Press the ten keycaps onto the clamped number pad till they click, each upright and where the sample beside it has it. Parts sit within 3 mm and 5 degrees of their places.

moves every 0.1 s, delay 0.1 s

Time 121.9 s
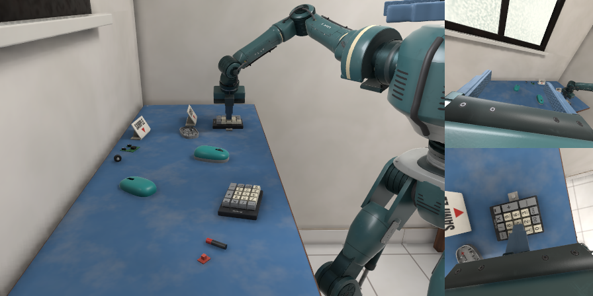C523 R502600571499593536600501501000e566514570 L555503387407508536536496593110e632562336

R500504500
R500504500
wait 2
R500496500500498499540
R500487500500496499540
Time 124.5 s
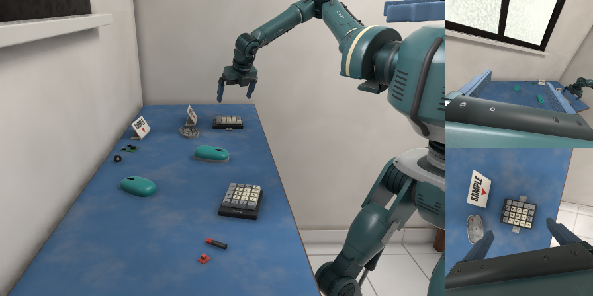C523 R506580567481591538590500543110e581500569 L555503387407508536536496593110e632562336

hold
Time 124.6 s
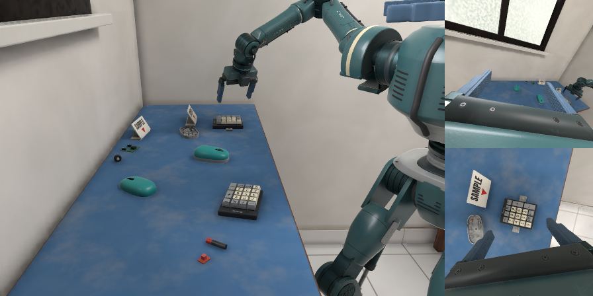C523 R506580567481591538590500543110e581500569 L555503387407508536536496593110e632562336

done
